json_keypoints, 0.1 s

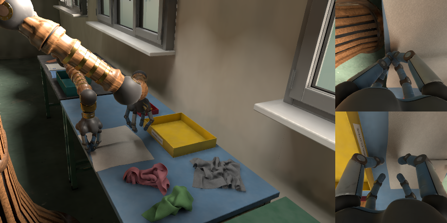R 634 14 94, 0 0 -100, -70 71 0, 60, tips 0 -40 179, 40 0 179, 0 40 179, -39 0 179. L 359 17 20, -2 0 -100, 71 71 -2, 4, tips 0 13 180, 6 1 182, -2 -11 181, -14 0 180. Base. Camera 63 -1271 808, 46 79 -40, 87 -48 6
{"right": {"points": [633.5, 13.9, 213.8, 661.7, -14.6, 93.9, 605.7, 41.9, 93.7], "thumb": [0.0, -39.6, 178.6], "index": [39.5, 0.3, 179.1], "middle": [0.0, 39.5, 178.8], "ring": [-39.3, 0.2, 178.8]}, "left": {"points": [361.7, 17.6, 140.3, 367.8, 26.0, 20.2, 350.5, 8.7, 20.6], "thumb": [0.0, 13.5, 179.9], "index": [6.0, 1.1, 181.9], "middle": [-2.1, -10.6, 181.1], "ring": [-13.7, -0.5, 179.8]}, "base": [0.0, 0.0, 0.000]}

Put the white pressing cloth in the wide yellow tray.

{"right": {"points": [633.7, 13.9, 213.6, 661.8, -14.6, 93.7, 605.8, 42.0, 93.5], "thumb": [0.0, -39.7, 178.6], "index": [39.6, 0.4, 179.1], "middle": [0.0, 39.8, 179.4], "ring": [-39.6, 0.4, 178.6]}, "left": {"points": [361.6, 17.0, 142.3, 366.0, 24.0, 22.2, 351.8, 9.8, 22.5], "thumb": [0.0, 3.7, 174.4], "index": [-10.4, -0.1, 173.3], "middle": [0.5, 6.4, 170.9], "ring": [0.1, -0.2, 172.0]}}
